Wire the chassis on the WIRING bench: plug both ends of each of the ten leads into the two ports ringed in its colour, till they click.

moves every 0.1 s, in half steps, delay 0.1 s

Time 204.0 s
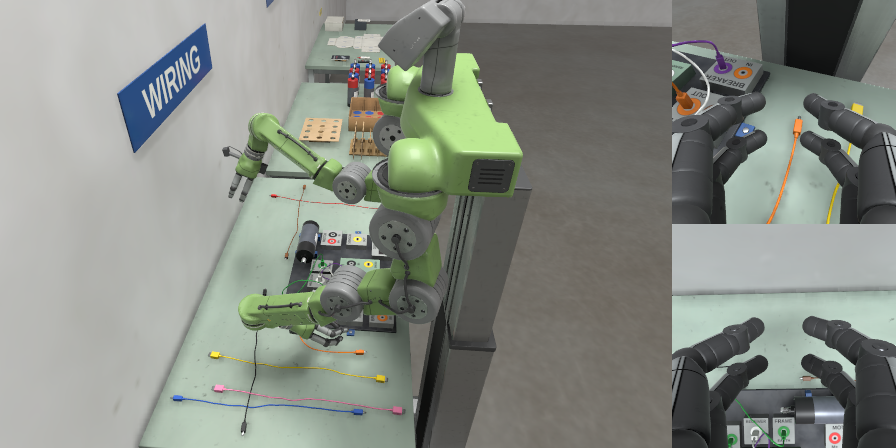C536 R424700568459591504509500600030t518477647i518523646m482523647r482477647e515672535 L506754473590542515517500401030t518523647i518477647m482477647r482523647e508683435

L540544491501524482500
L523524494501514492500
hold
L505502497
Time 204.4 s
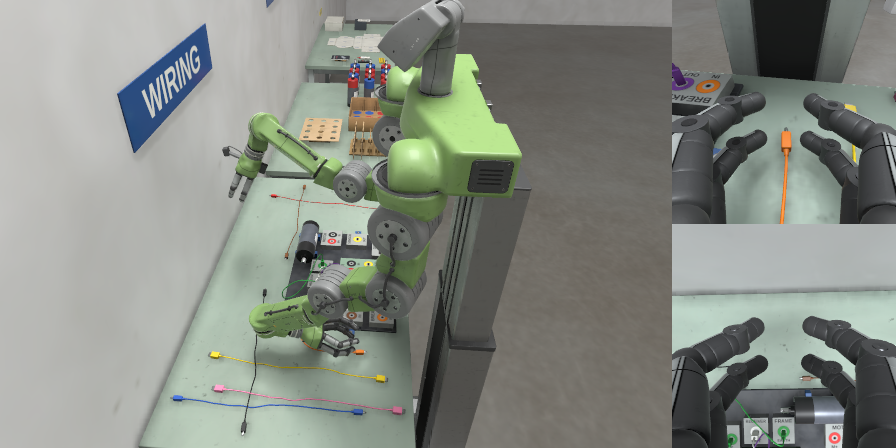C536 R424700568459591504509500600030t518477647i518523646m482523647r482477647e515670535 L513762471595530500501500400030t518523647i518477647m482477647r482523647e501689443

hold
L502500498
L500502498t500497500i500503500m500504500r500497500
L505518497t500495500i500505500m500506500r500495500
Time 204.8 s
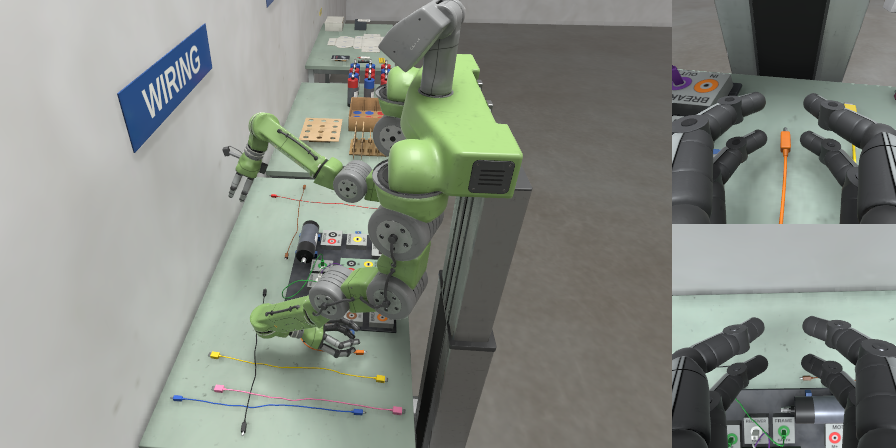C536 R424700568459591504509500600030t518477647i518523646m482523647r482477647e515670535 L513763471595531501501500400030t518523647i518477647m482477647r482523647e501689443

L509534494500498500500t500495500i500505500r500495500
L509536494t500499499i500502499m500502499r500498499
L505530495t500491497i500514495m500514495r500486495
L502524498t500498500i500502500m500501500r500498500
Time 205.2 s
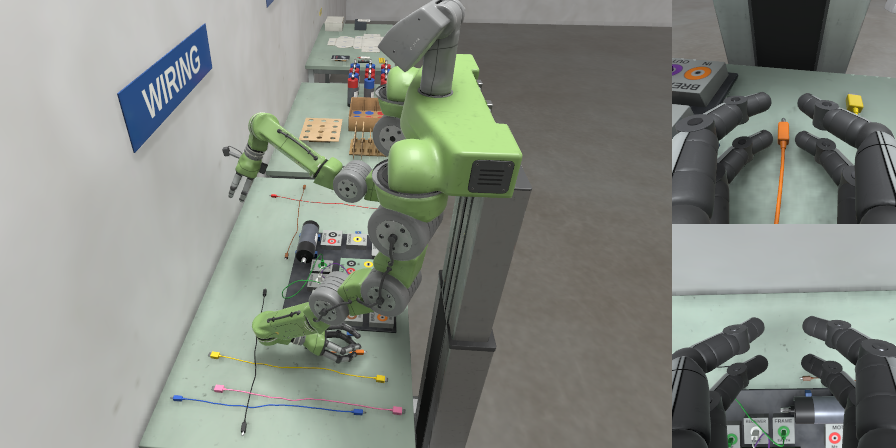C536 R424700568459591504509500600030t518477647i518523646m482523647r482477647e515670535 L514769470595531501502500400020t518518646i518482646m482483646r482518646e501694442

L502516498t500493498i500510497m500510497r500490497
L502508498t500502501i500496502m500495502r500504502
Lr500504502
Lm500494502r500506502
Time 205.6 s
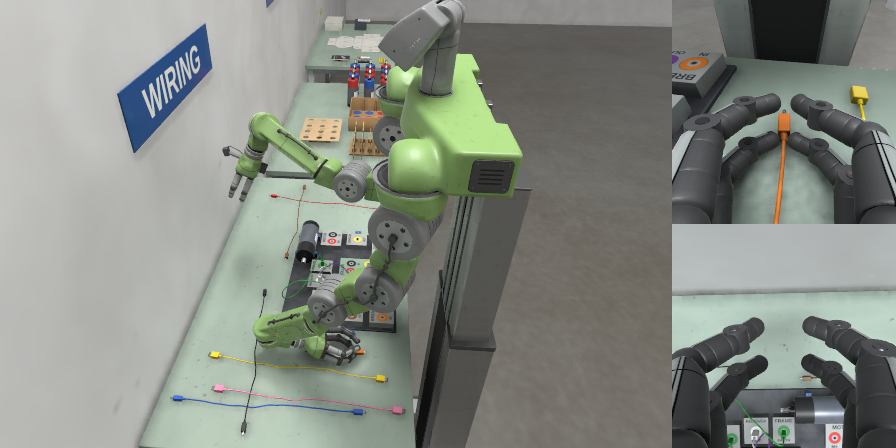C536 R424700568459591504509500600030t518477647i518523646m482523647r482477647e515670535 L515772470595531502502500400009t518513645i518488645m482489645r482511645e500696443

Lt500502501m500493502r500507502
Lm500492503r500508503
Lm500491503r500508503
L502500498t500498500i500502500m500497502r500503502
Lt500495500i500504500m500501501r500499501
Li500504500m500503501r500497501
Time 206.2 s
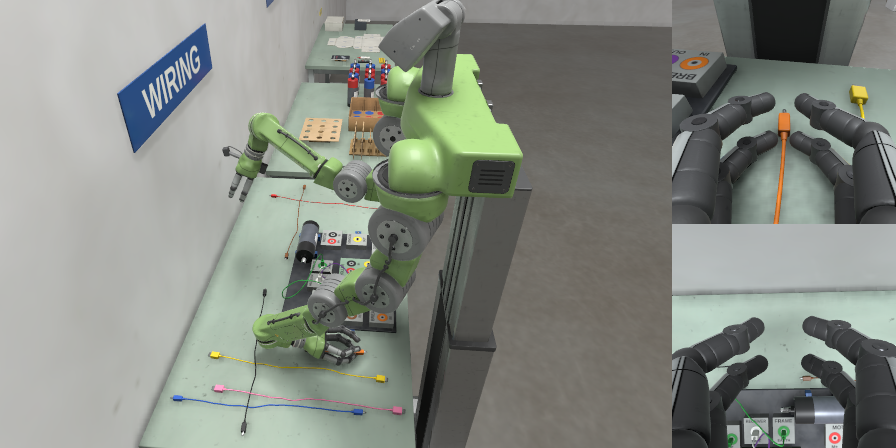C536 R424700568459591504509500600030t518477647i518523646m482523647r482477647e515670535 L514772470595531502502500400014t518515646i518485646m482487646r482513646e500696443

Lt500495500i500504500m500504500r500496500
Lt500495500i500504500m500505500r500495500
Lt500495500i500504500m500506500r500494500
Lt500495500i500504500r500494500
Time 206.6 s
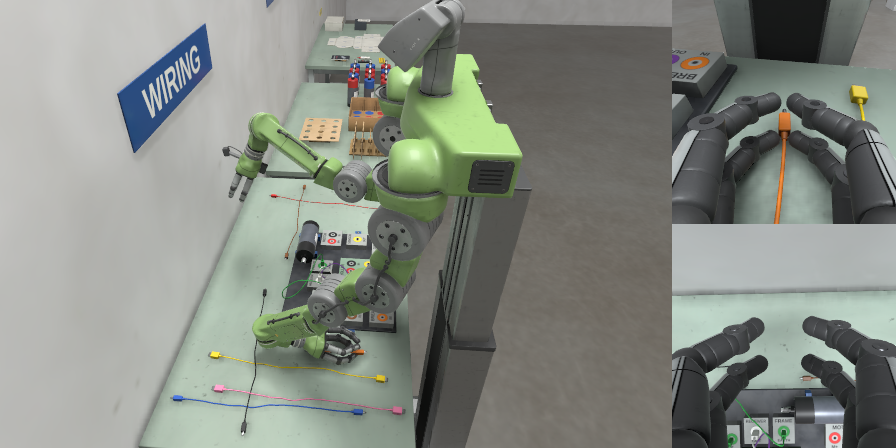C536 R424700568459591504509500600030t518477647i518523646m482523647r482477647e515670535 L514771470595531502502500400002t518508647i518490646m482489647r482512647e500696443

Li500505500m500506499r500493499
Lt500497498i500505497m500508496r500492496
Lt500483491i500525486m500527485r500472485
Lt500470479i500541468m500544466r500456466
Lt500462469i500549453m500552450r500447450
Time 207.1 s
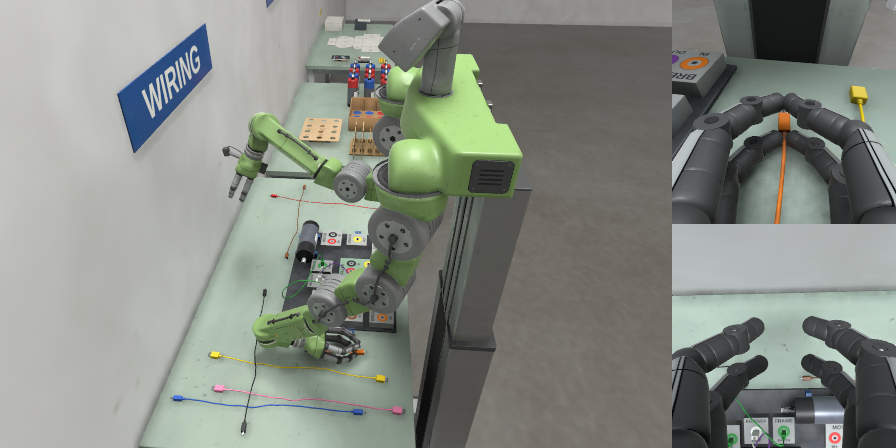C536 R424700568459591504509500600030t518477647i518523646m482523647r482477647e515670535 L514771470595531502502500400000t518505646i518494646m482492647r482509647e500696443

Lr500448450
hold
L502494498
L502484498
L502468498
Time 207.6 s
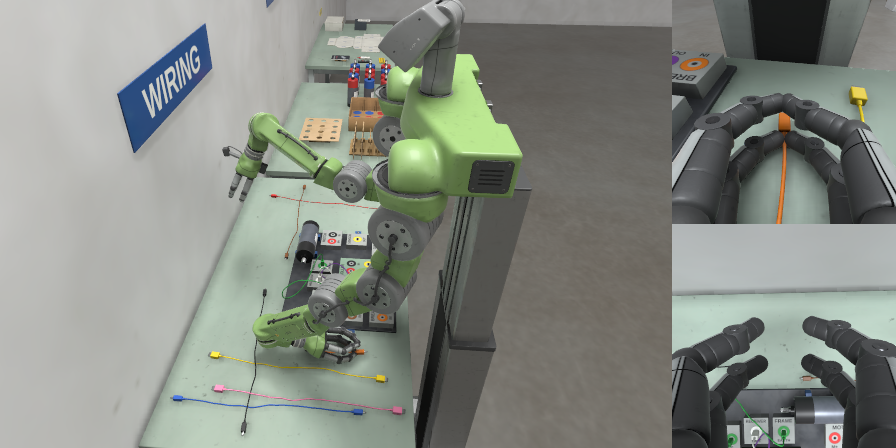C536 R424700568459591504509500600030t518477647i518523646m482523647r482477647e515670535 L514771470595531502502500400000t518503645i518494645m482493646r482508647e501696443

L503460496
L499468494502502502500
L492480490501504506500
L486484489500504512500
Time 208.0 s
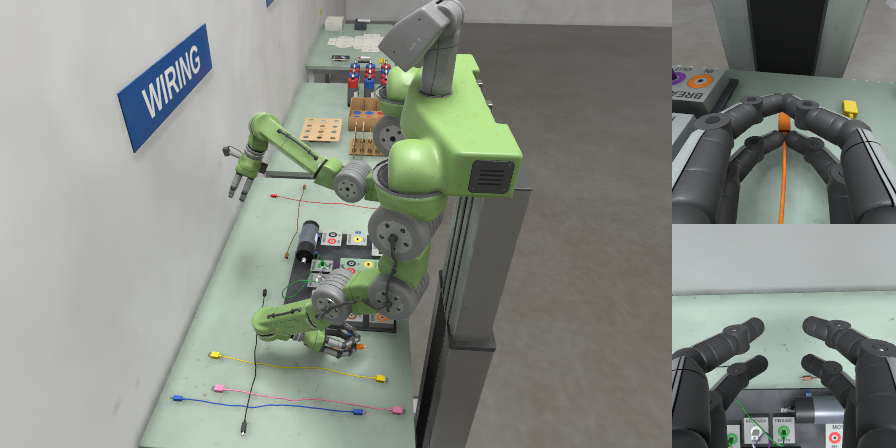C536 R424700568459591503509500600030t518477647i518523646m482523647r482477647e515670535 L514764469594533501501500400000t518503645i518494645m482493646r482508647e503690441

L480480488499506516500
L473474483502510525500
L465466479502512535500
L461460479504516545500
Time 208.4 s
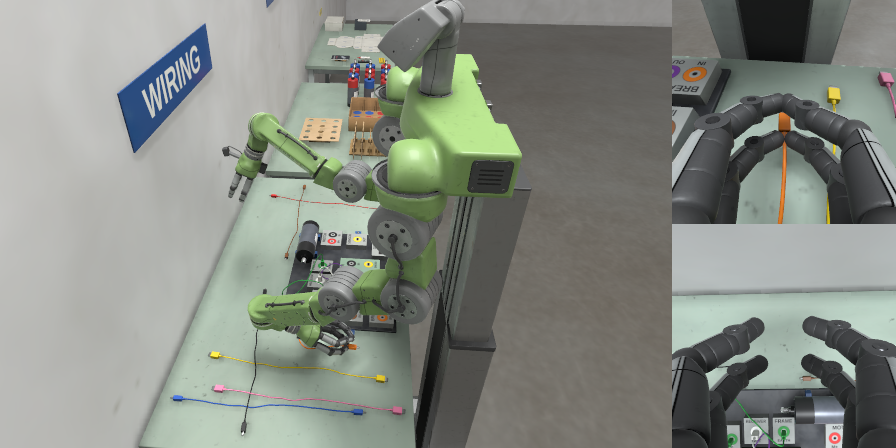C536 R424700568459591503509500600030t518477647i518523646m482523647r482477647e515670535 L508760466588548496495501400000t518503645i518494645m482493646r482508647e507686439

L461460481504520554500e565476469
L466464488506520554500e565480469
L471470493509518550500e563492467
L476474496509516549500
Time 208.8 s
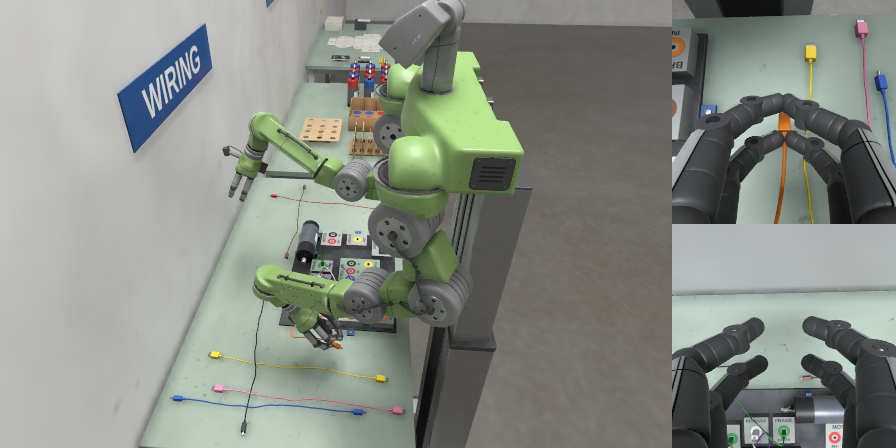C536 R424699568459591503509500600030t518477647i518523646m482523647r482477647e515670535 L499753463562577489482500402000t518503645i518494645m482493646r482508647e521681432

L478476498510516547500
L480478500512518545500
L483482503516518548500
L484484507517520550500
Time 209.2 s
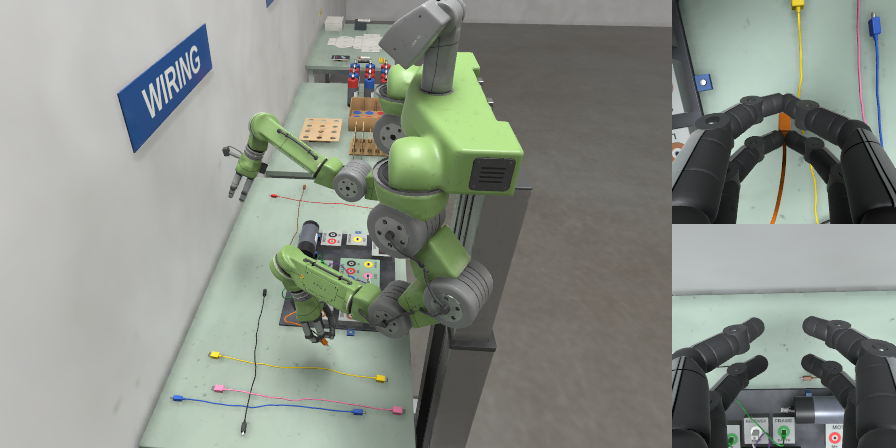C536 R424700568459591503509500600030t518477647i518523646m482523647r482477647e515670535 L493748463531595490470500405000t518503645i518494645m482493646r482508647e534683424

L486484512519522550500
L487484516523522551500
L490484523525524549500
L494482542525532541500
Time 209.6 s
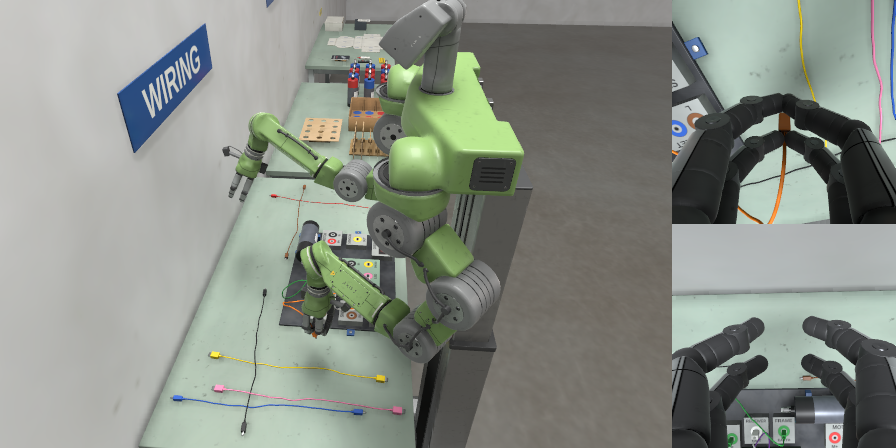C536 R424700568459591503509500600030t518477647i518523646m482523647r482477647e515670535 L489746466493600504455500411000t518503645i518494645m482493646r482508647e547688412

L503482564520540532500
L524488590515544519500
L544494604507542507500
L544498583502530500500
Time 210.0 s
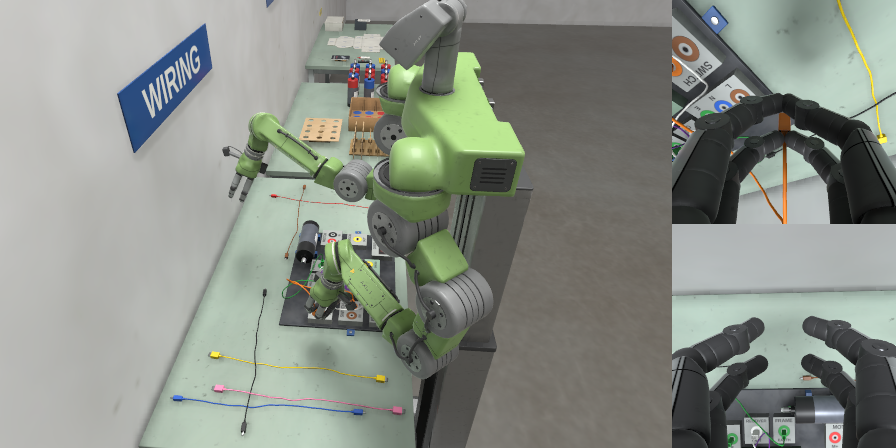C536 R424699567459591504509500600030t518477647i518523646m482523647r482477647e515670535 L491743482478595521431500428000t518503645i518494645m482493646r482508647e548690404

L532500549500516498500
L519502520
L509500506502502500500
hold
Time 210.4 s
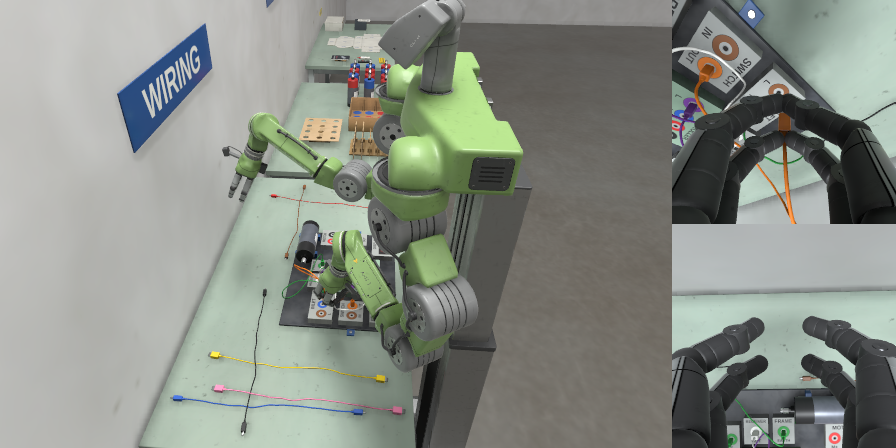C536 R424700568459591503509500600030t518477647i518523646m482523647r482477647e515670535 L497743492480595523423500436000t518503645i518494645m482493646r482508647e542692408

hold
hold
L500500498
hold
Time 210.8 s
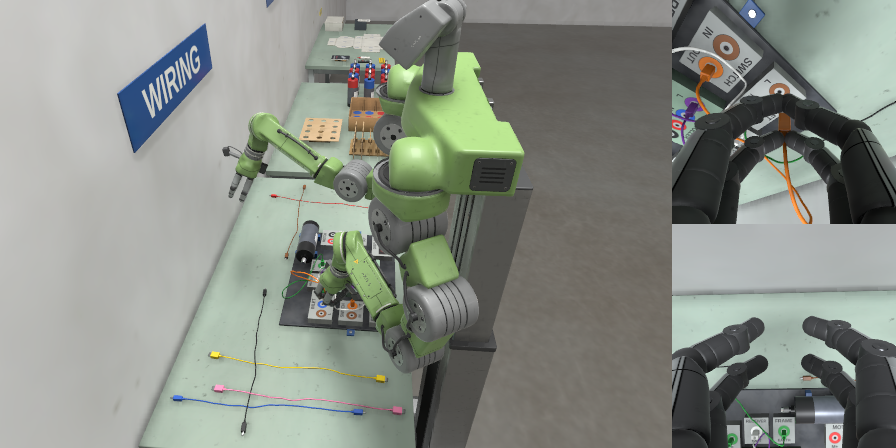C536 R424700567459591504509500600030t518477647i518523646m482523647r482477647e515670535 L497743492480595524423500436000t518503645i518494645m482493646r482508647e542692407

B495499500
B483497500
Le499516506 B468494500
B455492500
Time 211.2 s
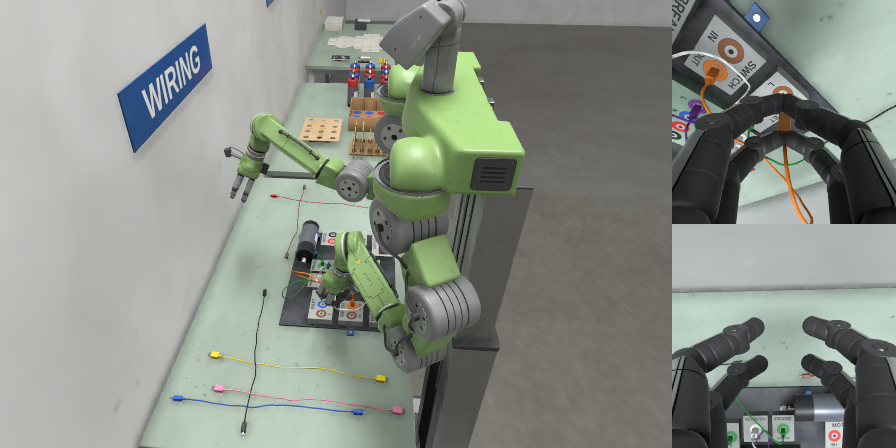C536 R427700568460592504509500600030t518477647i518523646m482523647r482477647e518670535 L500743492481595524423501436000t518503645i518494645m482493646r482508647e545692407

B446490500
B442489500
B443489500
Le498514510 B448490500
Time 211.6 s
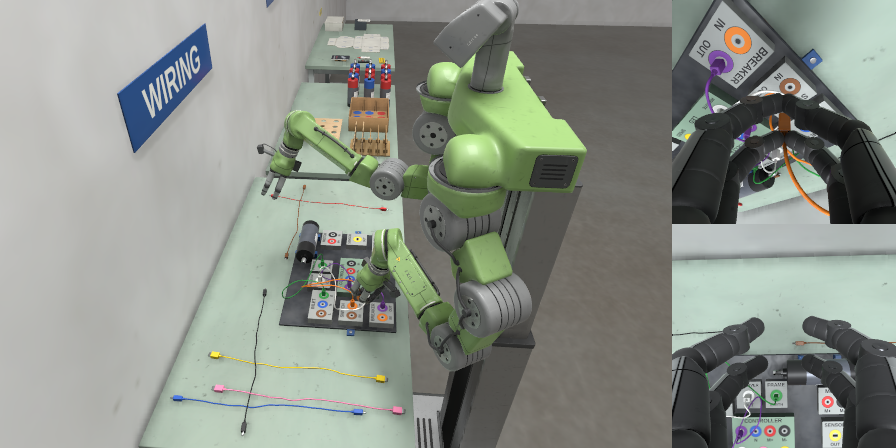C536 R450699570459591504509500600030t518477647i518523646m482523647r482477647e541670537 L522743494480595524423500436000t518503645i518494645m482493646r482508647e566693409

Le499514506 B458492500
B471494500
B486497500
hold
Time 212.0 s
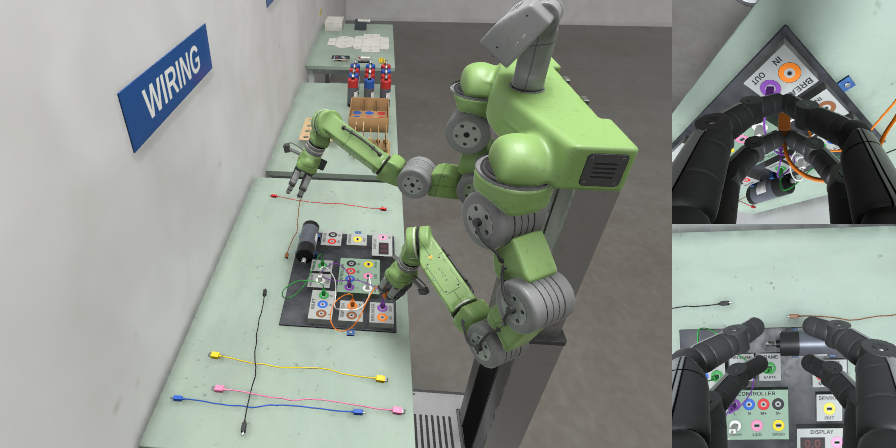C536 R470699572459591503509500600030t518477647i518523646m482523647r482477647e559670539 L543743496480595524423500436000t518503645i518494645m482493646r482508647e585695412

hold
hold
hold
hold
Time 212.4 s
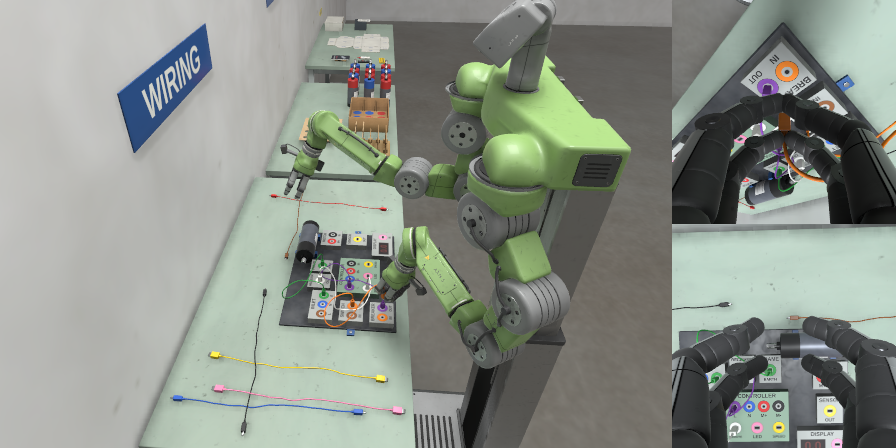C536 R467700572459591504509500600030t518477647i518523646m482523647r482477647e559670539 L540743496481595524423500436000t518503645i518494645m482493646r482508647e586695412

hold
hold
hold
hold
